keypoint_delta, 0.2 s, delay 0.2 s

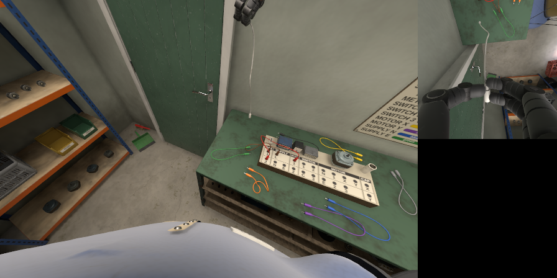R 127 135 647, -31 93 21, -57 -1 -82, 2, tips 0 -15 158, 15 6 160, -15 14 160. Base. Camera 754, 0 79 62, 100 0 0

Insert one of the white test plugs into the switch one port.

R500494501499499497504499505t500503499i500497499m500497499
